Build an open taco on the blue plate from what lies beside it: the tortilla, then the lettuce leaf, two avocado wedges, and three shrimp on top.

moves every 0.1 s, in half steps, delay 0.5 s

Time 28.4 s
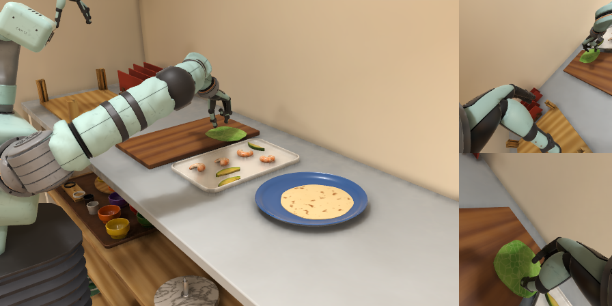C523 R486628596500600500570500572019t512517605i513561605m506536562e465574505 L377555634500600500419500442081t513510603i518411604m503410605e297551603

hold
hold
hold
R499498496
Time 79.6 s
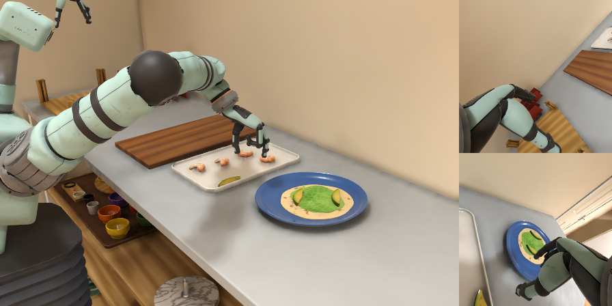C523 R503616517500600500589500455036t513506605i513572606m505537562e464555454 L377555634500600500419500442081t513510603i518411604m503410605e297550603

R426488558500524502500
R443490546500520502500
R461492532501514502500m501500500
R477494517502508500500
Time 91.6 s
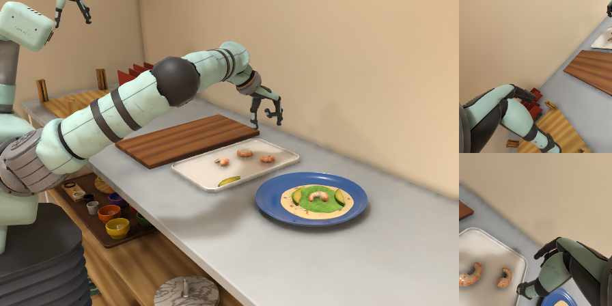C523 R518613553500600500593500537034t513507604i513572605m506537562e470562473 L377555634500600500419500442081t513510603i518411604m503410605e297550603

hold
hold
R498516500
R498540501
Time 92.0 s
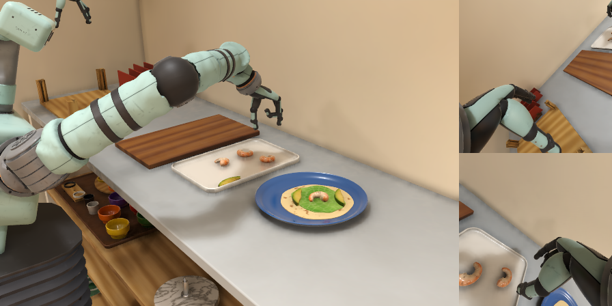C523 R518613552500600500593500537034t513507604i513572605m506537562e470562473 L377555634500600500419500442081t513510603i518411604m503410605e297551604

R497558503502498500500
R497568503
R498560501500498500500
R498546501500498500500
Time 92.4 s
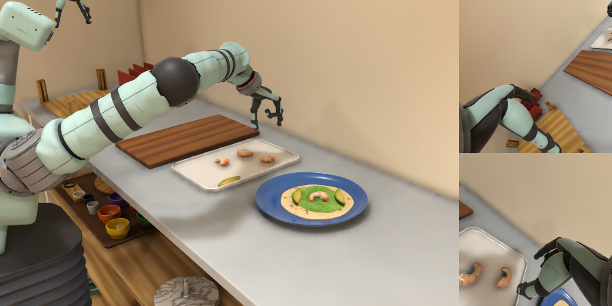C523 R518614552500600500593500537034t513507604i513572605m506537562e470562473 L377555634500600500419500442081t513510603i518411604m503410605e297550603

R496534501
R496526499
R499524498
R500522498
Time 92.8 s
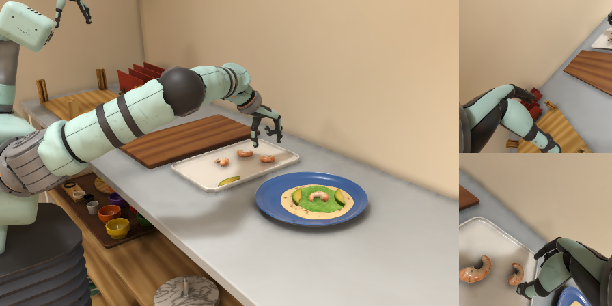C523 R517628553500600500593500538034t513507604i513572605m506537562e472567474 L377555634500600500419500442081t513510603i518411604m503410605e297551604

R500512498
hold
hold
hold
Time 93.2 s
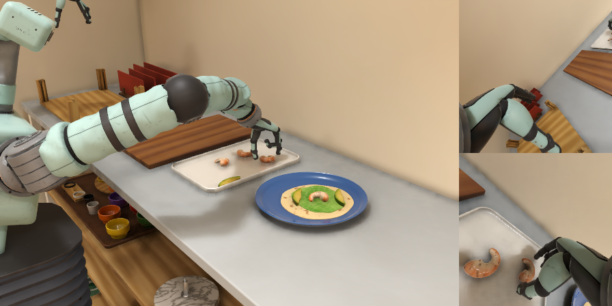C523 R517635554500600500592500539034t513507604i513572605m506537562e474571475 L377555634500600500419500442081t513510603i518411604m503410605e297551603

Rt500503500i500497500
Rt500505500i500495500
hold
Rt500505500i500495500
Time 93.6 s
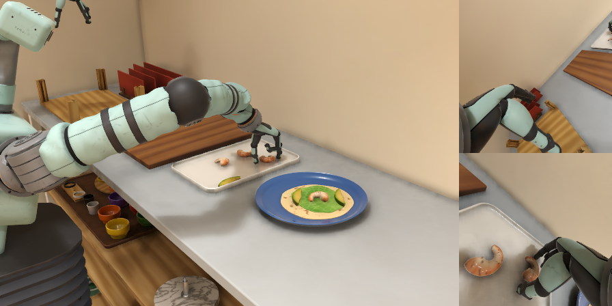C523 R517638554500600500592500539034t513507604i513572605m506537562e474573475 L377555634500600500419500442081t513510603i518411604m503410605e297550604

Rt500505500i500495500
Ri500495500
Rt500504500i500495500
Rt500504500i500495500
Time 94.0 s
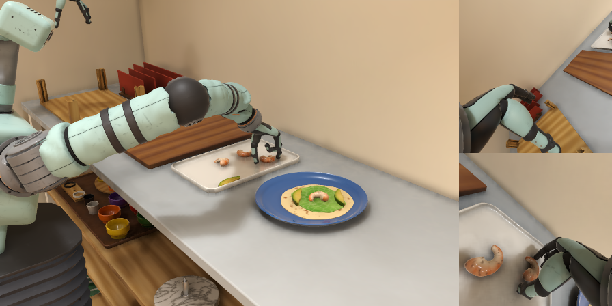C523 R517638554500600500592500539032t513508604i512570605m506537562e474573475 L377555634500600500419500442081t513510603i518411604m503410605e297550604

Rt500504500i500495500
Rt500505500i501495500
Rt500503500i501497500
Rt500507499i501493499m500500499
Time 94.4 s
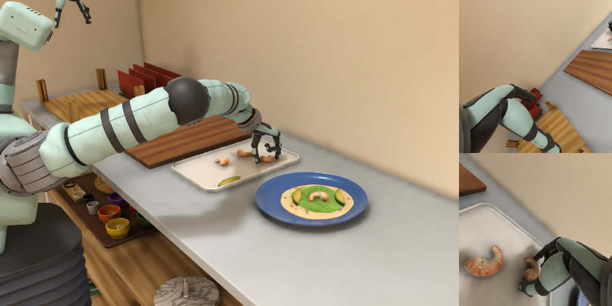C523 R517638554500600500592500539027t513512604i512566605m506537562e474573475 L377555634500600500419500442081t513510603i518411604m503410605e297550604

Rt501511498i502489498m500500497
hold
R499498496t501511498i502488498m500500497
R499480496m500500497
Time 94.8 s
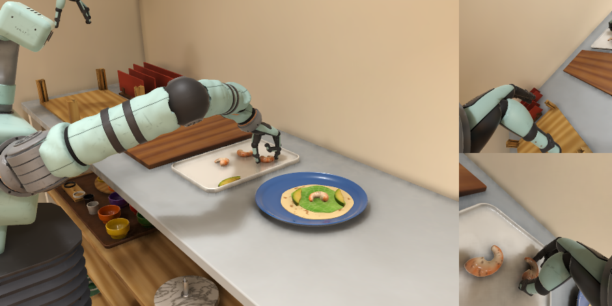C523 R517637554500600500592500539025t513513605i512564605m506536562e474573475 L377555634500600500419500442081t513510603i518411604m503410605e297550604

R499460496i501488498
R502448490500508500500t500507499i500492499m500500497
R504446483500516500500t500504500i499495500
R511452474500526500500m500501498e488474505
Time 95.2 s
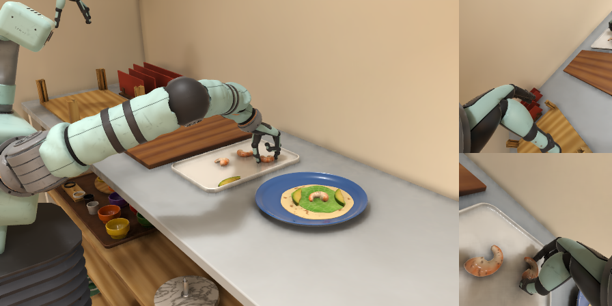C523 R517638554500600500592500539023t513515604i513563605m506537560e474573475 L377555634500600500419500442081t513510603i518411604m503410605e297550604

R515464465500532500500i501495499
R523474450500534500500t501506500i501494499m500500501
R531480435498534500500t501507499i501493499m500500501
R538486423498534500500t501506499i501495499
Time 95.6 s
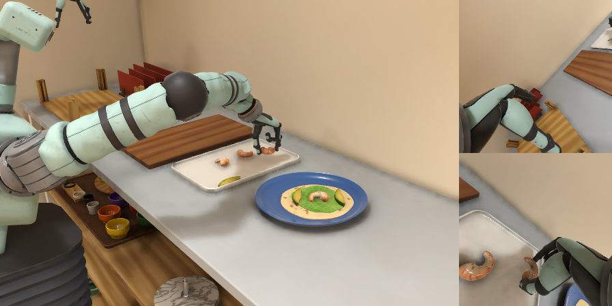C523 R518630553500600500594500535023t513514604i513563605m506537556e473570474 L377555634500600500419500442081t513510603i518411604m503410605e297551603

R540492415500534500500t500507499i501494499
R540496415500534500500t500506499
R539498417498532500500t500505499i500495499
R539502419498532500500t500506499i500494499
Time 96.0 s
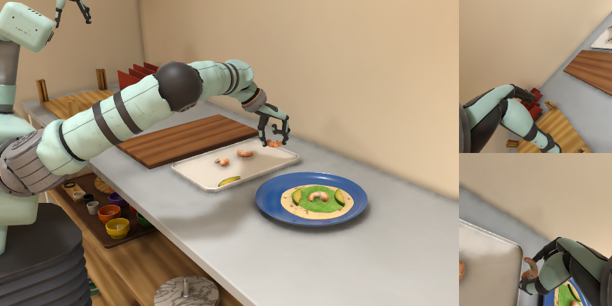C523 R523623544500600501599500512024t513514605i512563605m506537555e471565473 L377555634500600500419500442081t513510603i518411604m503410605e297551603

R538506423500534500500t500507499i500493499m500500499
R531512434500536500500t500509499i501491499m500500498
R523518450498534500500t500510499i501490499
R515528465498530500500t501511499m500500498
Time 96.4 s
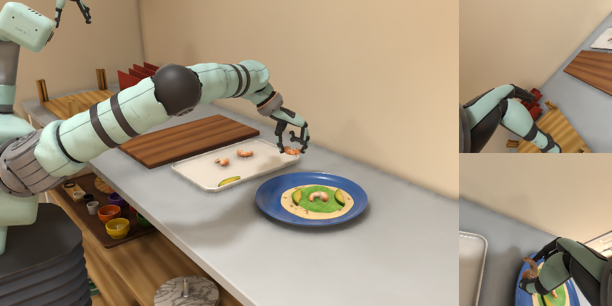C523 R533622526500600500599500486024t513514604i513563605m506537556e471564466 L377555634500600500419500442081t513510603i518411604m503410605e297551603

R510534476498524500500t500509499
R506532485500514500500t500505500i501494499
R500526492500506500500t500504500i501495499m500500501
R497522495m500500502
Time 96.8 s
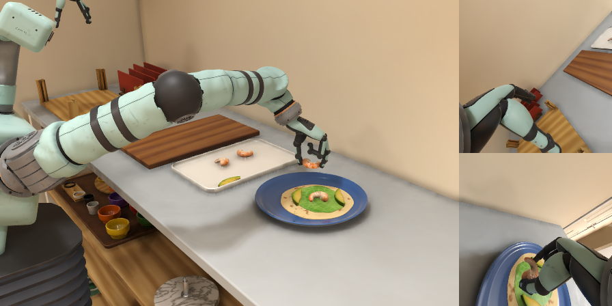C523 R541624511499600501592501461023t513514604i512563605m506537554e472566463 L377555634500600500419500442081t513510603i518411604m503410605e297551603

R499522498
R498512500m500500502
hold
hold
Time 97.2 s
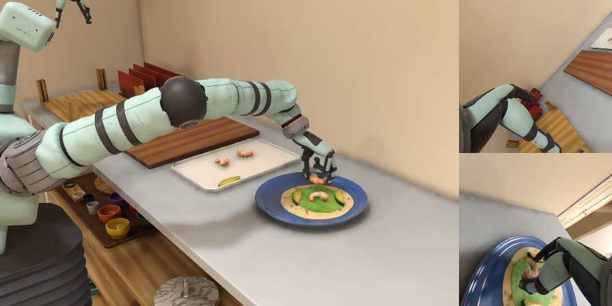C523 R544632507499600500585501447023t513514605i512563605m506537553e473570465 L377555634500600500419500442081t513510603i518411604m503410605e297551603

hold
R499498498
R499498498t500504499i501496499
Rt500501500i500499500
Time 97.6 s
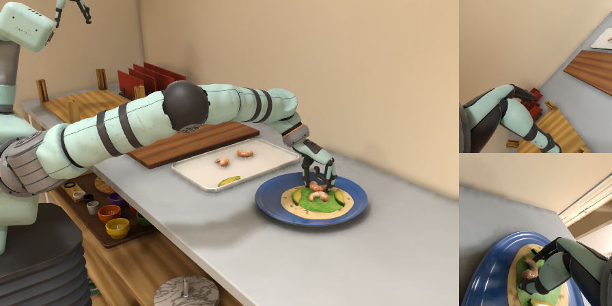C523 R544636507499600500585500447024t513514605i512563605m506537555e474572465 L377555634500600500419500442081t513510603i518411604m503410605e297551603

Rt500499500i500501500
Rt500499500i500501500
Rt500498500i500502500
Rt500497500i500502500
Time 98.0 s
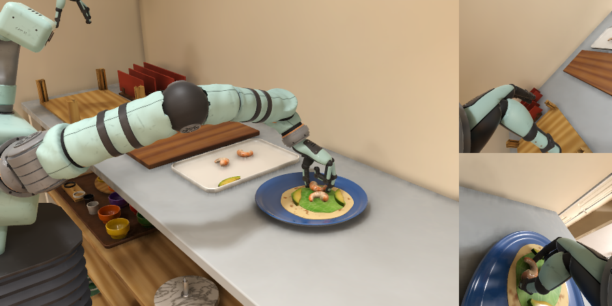C523 R544636507499600500585500447024t513514605i512563605m506537556e474572465 L377555634500600500419500442081t513510603i518411604m503410605e297551603

Rt500495500i500506500m500500501
Ri500506500m500499503
Rm500500504
Rm500500504
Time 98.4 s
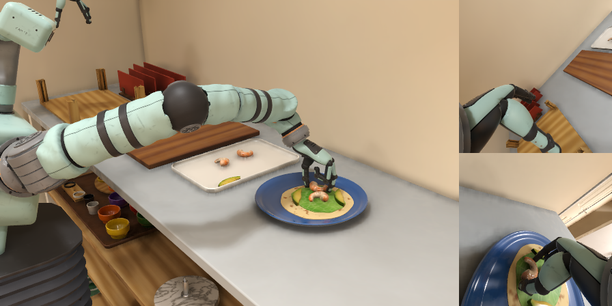C523 R544636507499600500585500447026t513512605i512564605m506537556e474572465 L377555634500600500419500442081t513510603i518411604m503410605e297551603

Rm500500503
Rm500500502
R498494500
R498488500m500500501
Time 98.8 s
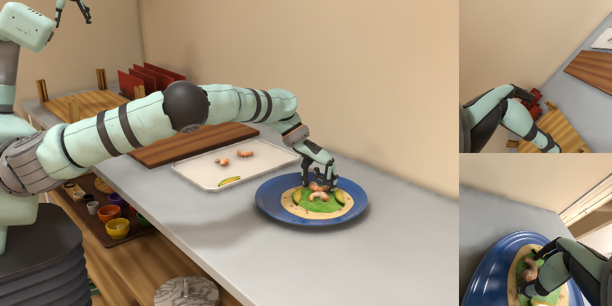C523 R544636507499600500585500447033t513508605i512570605m506537558e474572465 L377555634500600500419500442081t513510603i518411604m503410605e297551603

R499480498
R499470498
R496462501502500499500
R485452517500496498500
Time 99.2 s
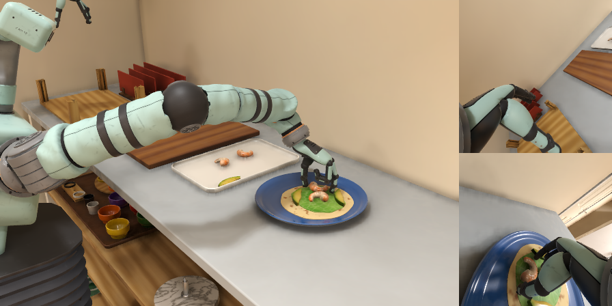C523 R544636507499600500585500447034t513507605i512571605m506537561e474572465 L377555634500600500419500442081t513510603i518411604m503410605e297551603

R472442536500490500500
R459444558500482500500
R447454573500476500500
R443468581500476500500
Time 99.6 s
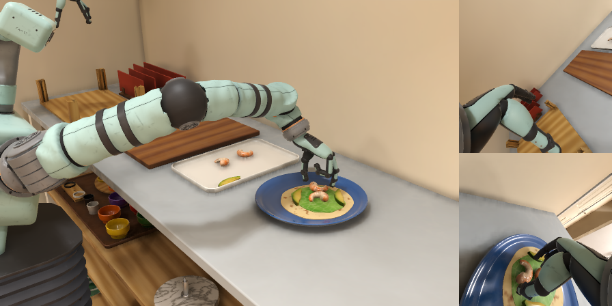C523 R544631507499600500585500447034t513507605i512571605m506537562e473570465 L377555634500600500419500442081t513510603i518411604m503410605e297551603

R442478584500480500500
R439488586500482502500
R439492588500482502500
R439492588500482500500
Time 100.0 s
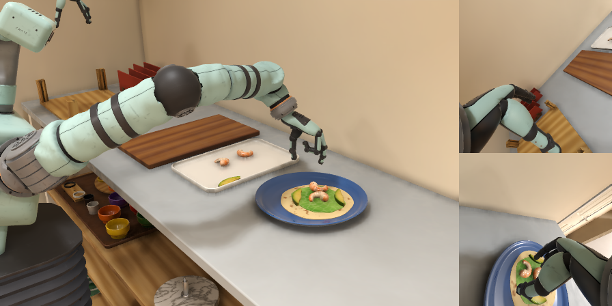C523 R537620516500600500590500456034t513507605i512571605m506537562e471564466 L377555634500600500419500442081t513510603i518411604m503410605e297551603

R439492586502480500500
R440488584502478500500
R443486581500480500500
R455488563500484500500
